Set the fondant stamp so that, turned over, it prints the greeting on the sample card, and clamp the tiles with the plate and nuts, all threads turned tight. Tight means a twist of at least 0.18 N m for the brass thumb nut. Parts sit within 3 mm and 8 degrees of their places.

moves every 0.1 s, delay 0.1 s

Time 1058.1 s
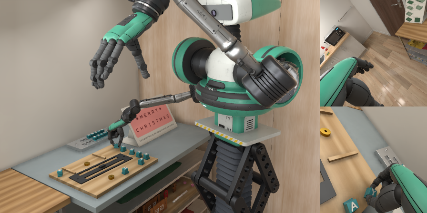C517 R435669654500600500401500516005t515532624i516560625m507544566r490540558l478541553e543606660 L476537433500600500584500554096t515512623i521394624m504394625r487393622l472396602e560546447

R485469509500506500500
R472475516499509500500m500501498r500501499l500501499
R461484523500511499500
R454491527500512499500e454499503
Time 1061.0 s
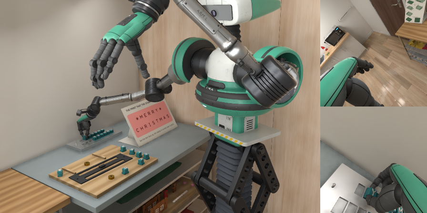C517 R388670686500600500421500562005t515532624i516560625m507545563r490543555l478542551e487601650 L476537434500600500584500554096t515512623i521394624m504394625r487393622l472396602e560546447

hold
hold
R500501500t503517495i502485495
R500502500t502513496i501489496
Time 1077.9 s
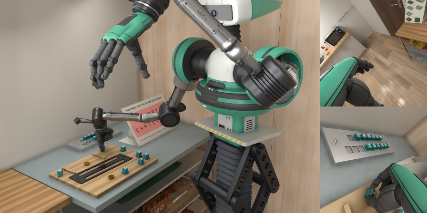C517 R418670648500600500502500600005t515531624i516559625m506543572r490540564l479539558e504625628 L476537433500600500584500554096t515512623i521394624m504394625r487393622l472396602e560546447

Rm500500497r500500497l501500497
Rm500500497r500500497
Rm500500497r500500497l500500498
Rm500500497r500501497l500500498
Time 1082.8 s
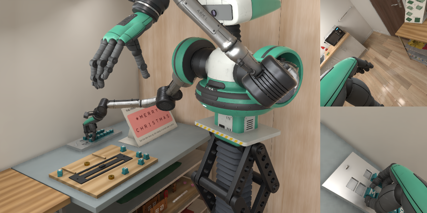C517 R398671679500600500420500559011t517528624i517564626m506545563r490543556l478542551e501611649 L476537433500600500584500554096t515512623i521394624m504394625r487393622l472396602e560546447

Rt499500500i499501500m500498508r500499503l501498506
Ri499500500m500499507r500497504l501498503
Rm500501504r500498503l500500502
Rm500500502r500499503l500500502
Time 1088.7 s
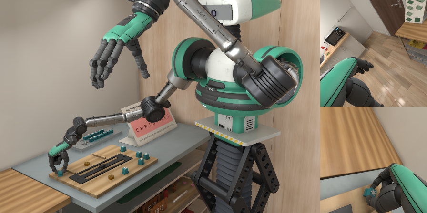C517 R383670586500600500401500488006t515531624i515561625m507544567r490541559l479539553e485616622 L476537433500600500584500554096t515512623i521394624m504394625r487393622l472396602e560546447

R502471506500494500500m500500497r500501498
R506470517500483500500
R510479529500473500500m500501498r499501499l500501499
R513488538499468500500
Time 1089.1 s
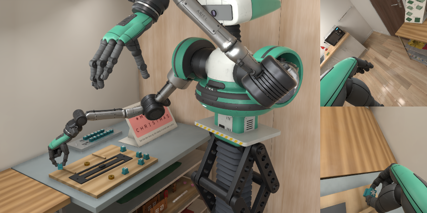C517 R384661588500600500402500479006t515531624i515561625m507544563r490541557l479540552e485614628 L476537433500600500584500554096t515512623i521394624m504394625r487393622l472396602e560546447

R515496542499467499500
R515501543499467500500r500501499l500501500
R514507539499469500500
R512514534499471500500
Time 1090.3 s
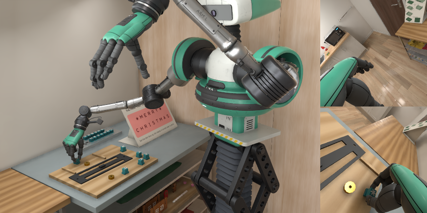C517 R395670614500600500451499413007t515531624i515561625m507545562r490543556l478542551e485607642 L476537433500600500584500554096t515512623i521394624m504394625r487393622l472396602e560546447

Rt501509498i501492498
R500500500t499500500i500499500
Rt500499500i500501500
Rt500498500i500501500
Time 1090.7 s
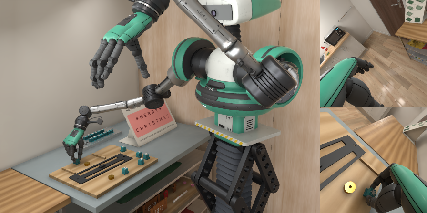C517 R395670614500600500451500413008t515530625i515562626m507545562r490543556l478542551e485607642 L476537433500600500584500554096t515512623i521394624m504394625r487393622l472396602e560546447

Rt500498500i500502500
Rt500498500i500502500
Rt500496500i500506500m500499504r500500503l501498502
Rt500497500r500499504l501498503
Rm500499508r500498507l501498505
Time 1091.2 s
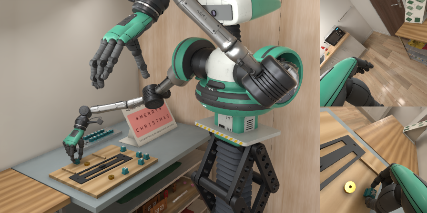C517 R395670614500600500451500413014t515526624i515567626m507544564r490542557l478540552e485607642 L476537433500600500584500554096t515512623i521394624m504394625r487393622l472396602e560546447

Rm500499507l500499504
Rm500500506r500501503
Rm500500502r500500502l500500502
Rm499500502r500500502
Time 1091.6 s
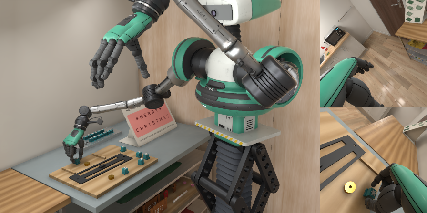C517 R395670614500600500451500413016t515525624i515569626m507543573r490541564l478539557e485607642 L476537433500600500584500554096t515512623i521394624m504394625r487393622l472396602e560546447

Rr500499502l501500502
hold
R500498500t500501500i499499500r500499501
R500490501l500500501
R500482501500502500500i500499500
R500483501500512499500
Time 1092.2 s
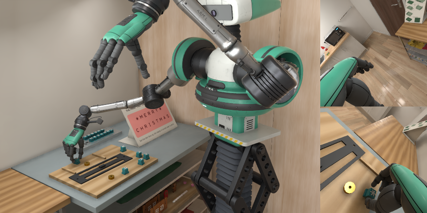C517 R395669614500600500451500413015t515526624i515569626m506543574r490540566l479539559e485606642 L476537433500600500584500554096t515512623i521394624m504394625r487393622l472396602e560546447

R501488501500524499500
R501492501500531500500
R501493501500532500500
R501493500500532500500
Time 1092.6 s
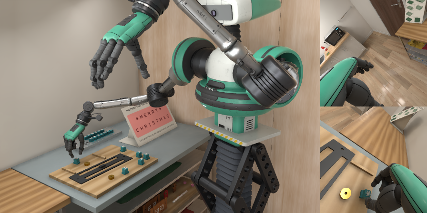C517 R395664615500600500429500429015t515526624i515569626m506543574r490540566l479539560e491607648 L476537433500600500584500554096t515512623i521394624m504394625r487393622l472396602e560546447

R500493500500532500500
R500493500500533500500
R501494501500533500500
R501497501500533500500
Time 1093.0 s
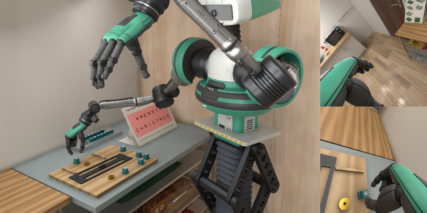C517 R395661615500600500408500461015t515526624i515569626m506543574r490540566l479539560e497609650 L476537433500600500584500554096t515512623i521394624m504394625r487393622l472396602e560546447

R501500501500532500500
R501503500500532499500
R501506500500532499500
R500507499501532499500
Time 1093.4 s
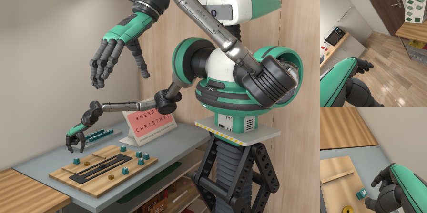C517 R395660616499600499401500511015t515526624i515569626m506543574r490540566l479539560e500615643 L476537434500600500584500554096t515512623i521394624m504394625r487393622l472396602e560546447

R500507499501530499500
R500504499501520499500
R501503499
R501501500501502500500
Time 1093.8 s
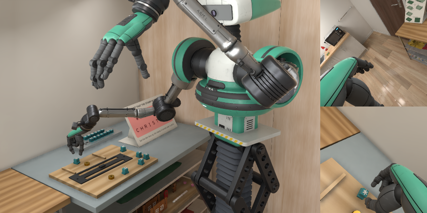C517 R395663616500600499412500548015t515526624i515569626m506543574r490540566l479539560e498620634 L476537433500600500584500554096t515512623i521394624m504394625r487393622l472396602e560546447

hold
R501500500500500500500
R499503498
R496508496500499500500
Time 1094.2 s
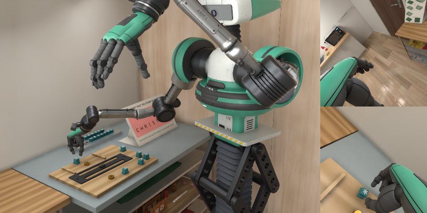C517 R395663616500600500413500549015t515526624i515569626m506543574r490540566l479539560e497620633 L476537434500600500584500554096t515512623i521394624m504394625r487393622l472396602e560546447

R495513496
R496513498500499500500
R499513500
R500511500
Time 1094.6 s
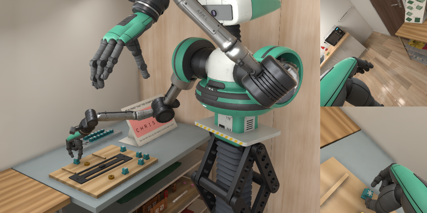C517 R394667614500600500413500549015t515526624i515569626m506543574r490540566l479539560e496620631 L476537433500600500584500554096t515512623i521394624m504394625r487393622l472396602e560546447

R501508500
hold
hold
hold
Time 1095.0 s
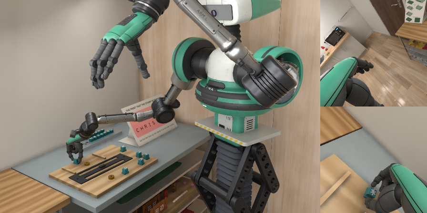C517 R394670614500600500412500548015t515526624i515569626m506543574r490540566l479539560e497620631 L476537433500600500584500554096t515512623i521394624m504394625r487393622l472396602e560546447

R500500500t500505500i500493500
hold
Rt500505500i500493500
Rt500504500i500493500
Rt500504500i501493500
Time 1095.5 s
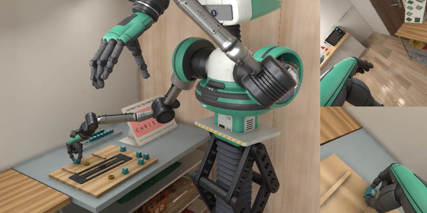C517 R394671614500600500412500548007t515530624i516562626m506543574r490540566l479539560e497620631 L476537433500600500584500554096t515512623i521394624m504394625r487393622l472396602e560546447

Rt500504499i501494498
Rt501511496i502489495m500500498r500501498l500501498
Rt502518494i503483493m501500497r500500497l501500497
Rt502518494r500500497l501501497
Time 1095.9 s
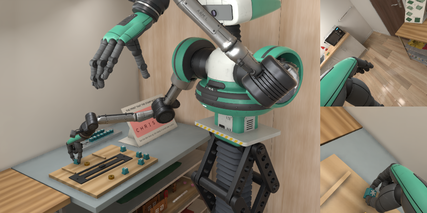C517 R394670614500600500412500548006t515531625i516559626m506543574r490540566l478539559e497620631 L476537433500600500584500554096t515512623i521394624m504394625r487393622l472396602e560546447

Rt502518494m500500497r500500497l501501497
Rm500500497r500500497
Ri502483493m500500497r500500497l500500498
Rm500500497r500500497l500500498
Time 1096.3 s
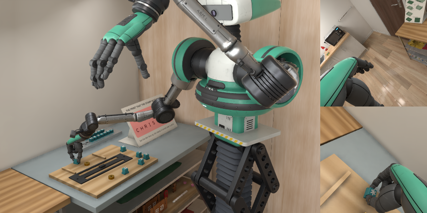C517 R394671614500600500412500548004t515532624i517559626m506543569r490540561l479540555e497620631 L476537433500600500584500554096t515512623i521394624m504394625r487393622l472396602e560546447

R500498500
R500487500m500500497r500501497l500501498
R500475502
R498468511500501500500i503483494m500500497l500501498
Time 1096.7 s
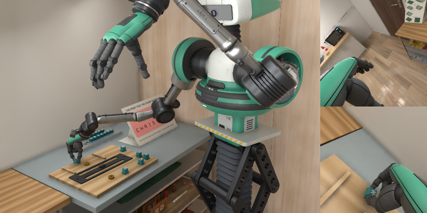C517 R394669614500600500412500548004t515532624i516559625m507544566r490540558l479541553e497620631 L476537433500600500584500554096t515512623i521394624m504394625r487393622l472396602e560546447

R496471524500502500500
R493479539500502500500m500501498r500501499
R492488549500503500500
R491494554500503499500
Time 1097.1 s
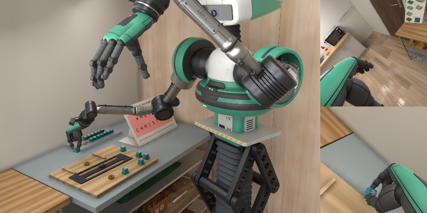C517 R393658623500600500413500550005t515532624i516559626m507544563r490541557l478542551e496618636 L476537433500600500584500554096t515512623i521394624m504394625r487393622l472396602e560546447

R490497555500503500500r499502499
R490498555500503500500
R491499555500504500500
R491499554500504500500
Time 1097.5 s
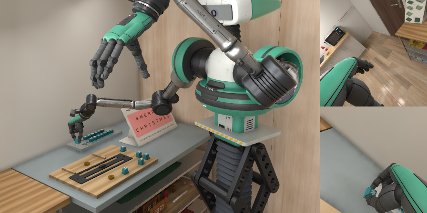C517 R389656645500600500416500554005t515532624i516559626m507545563r490543556l478542551e495614642 L476537434500600500584500554096t515512623i521394624m504394625r487393622l472396602e560546447

R491500554
R491502551501503501500
R492504547501503501500
R494509538
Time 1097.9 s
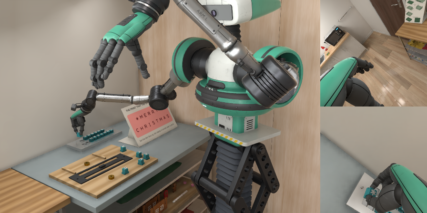C517 R387657666500600499418501557005t515532624i516559626m507545563r490543556l478542551e492609646 L476537433499600500584500554096t515512623i521394624m504394625r487393622l472396602e560546447

R496513529500502500500
R497516518
R498517509
R499516503501501501500
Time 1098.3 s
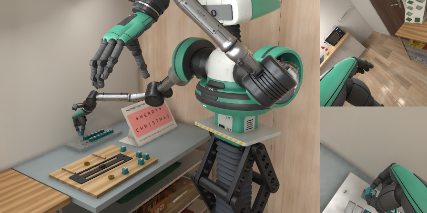C517 R385661679500600499420501560005t515532624i516559626m507545563r490543556l478542551e487605646 L476537434499600500584500554096t515512623i521394624m504394625r487393622l472396602e560546447

R500513500
R501508499
hold
hold
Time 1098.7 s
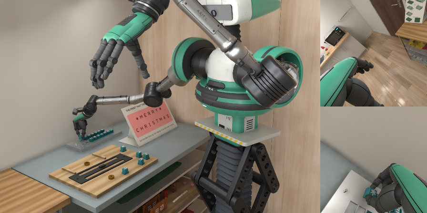C517 R385667680500600500420500560005t515532624i516559626m507545563r490543556l478542551e486605645 L476537433500600500584500554096t515512623i521394624m504394625r487393622l472396602e560546447

hold
R500503502500502500500
R499506504500504500500
R499507504
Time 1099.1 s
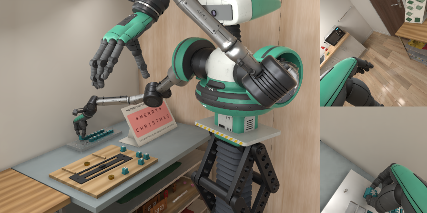C517 R385668680500600500421500562005t515532624i516559626m507545563r490543556l478542551e486605645 L476537433500600500584500554096t515512623i521394624m504394625r487393622l472396602e560546447

R499505504500502500500
R499503503
R500502502
R500503500
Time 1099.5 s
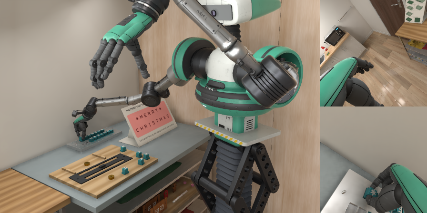C517 R384670682500600500423500564005t515532624i516559626m507545563r490543556l478542551e484604643 L476537433500600500584500554096t515512623i521394624m504394625r487393622l472396602e560546447

R500504500
R500503499
hold
hold
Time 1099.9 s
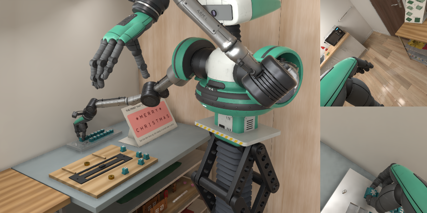C517 R384671682500600500423500564005t515532624i516560626m507545563r490543556l478542551e483604643 L476537433500600500584500554096t515512623i521394624m504394625r487393622l472396602e560546447

hold
R500501500
R500502500t502513496i502487495
Rt501504499i501495499
Rt500499500i500501500
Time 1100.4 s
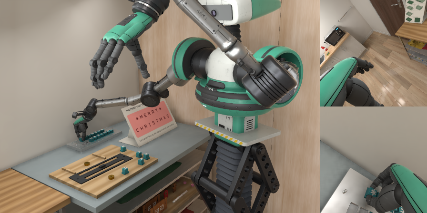C517 R384671682500600500423500564005t515532624i516560626m507545563r490543556l478542551e483604643 L476537433500600500584500554096t515512623i521394624m504394625r487393622l472396602e560546447

Rt500499500i500501500
Rt500498500i500502500
Rt500498500
Rt500495500i499507500m500500502r500499501l500499501
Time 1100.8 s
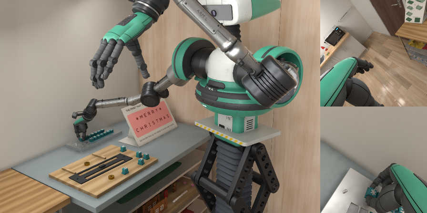C517 R384672682500600500423500564008t515530624i516562626m507545563r490543556l478542551e483604642 L476537433500600500584500554096t515512623i521394624m504394625r487393622l472396602e560546447

Ri499506499r500499502
Rt500498500m500499507r500498506l501498505
Ri500501500m500499504r500499504l501499504
Rm500500505r500499507l501498503
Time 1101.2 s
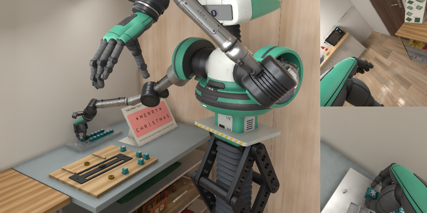C517 R384672682500600500423500564015t514526624i515568625m507544566r490542558l478540553e483604642 L476537433500600500584500554096t515512623i521394624m504394625r487393622l472396602e560546447

Rm499501504r500499505l501499503
Rr500499503
Rm500500502r500500502
Rm500500502l500500501
